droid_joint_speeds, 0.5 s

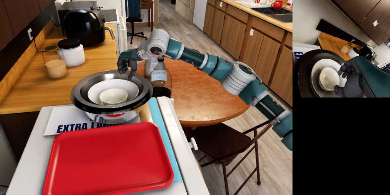R joints 133 59 -115 52 -111 70 -143, 608 -621 1240, 18 -19 -97, 66 -71 26, 28, tips 15 26 125, 21 68 125, 4 68 125, -12 69 121, -27 71 109. Torso joints 649. Camera 643 239 1677, -11 -83 -55, -99 14 -1

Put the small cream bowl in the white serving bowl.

done
